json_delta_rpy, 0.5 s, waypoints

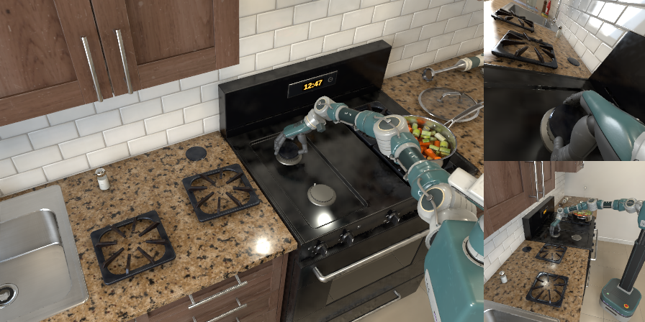R 400 -713 20, 6 19 -98, 100 -7 5, 70, tips 17 12 109, 22 99 126, 3 95 128, -13 89 124, -21 39 60. Base. Camera 485 526 1166, 6 -72 -70, -100 -8 0

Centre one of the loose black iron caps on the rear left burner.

{"arm": {"position": {"x": -0.9, "y": 4.6, "z": -3.1}, "rotation": {"roll": -2.4, "pitch": -2.4, "yaw": -6.4}, "grip": 0.57, "thumb": {"thumb_x": -1.7, "thumb_y": 3.8, "thumb_z": -1.9}, "index": {"index_x": -0.4, "index_y": -4.1, "index_z": 1.6}, "middle": {"middle_x": 0.3, "middle_y": -5.9, "middle_z": 0.2}, "ring": {"ring_x": 1.1, "ring_y": -6.9, "ring_z": 0.2}, "little": {"little_x": 0.9, "little_y": -0.5, "little_z": 0.1}}, "base": {"forward": -0.1, "left": 0.0, "turn_left": 0.0}}
